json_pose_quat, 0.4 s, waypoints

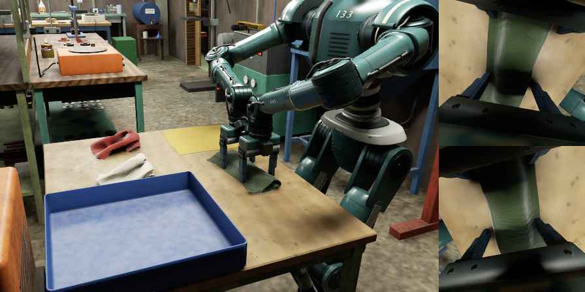R 361 -63 14, 0 -1 -100, 99 11 0, 94. L 352 47 14, 1 0 -100, -100 -8 -1, 88. Base. Camera 873 958 518, -37 -85 -37, -92 40 2
{"right": {"position": [0.361, -0.063, 0.014], "rotation": [0.002, 0.669, 0.744, -0.004], "gripper": 0.094}, "left": {"position": [0.352, 0.047, 0.014], "rotation": [0.005, -0.734, 0.679, -0.003], "gripper": 0.088}, "base": [0.000, 0.000, 0.000]}

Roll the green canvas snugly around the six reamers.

{"right": {"position": [0.364, -0.062, 0.013], "rotation": [0.001, 0.668, 0.744, -0.005]}, "left": {"position": [0.355, 0.047, 0.012]}}
